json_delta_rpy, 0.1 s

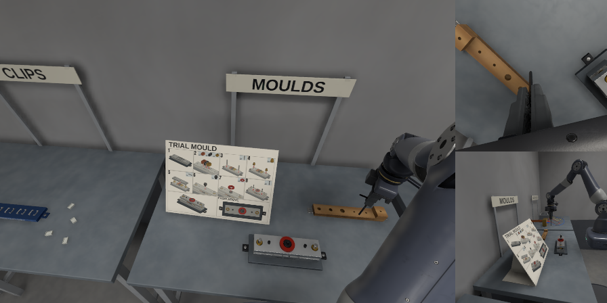R 500 -175 209, 0 0 -100, -94 33 0, 4. Base. Camera 21 172 796, 70 17 -69, 24 -97 0

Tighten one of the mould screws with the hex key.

{"arm": {"position": {"x": -13.7, "y": 18.4, "z": 0.6}, "rotation": {"roll": 0.0, "pitch": -0.2, "yaw": 7.2}, "grip": 0.00}}
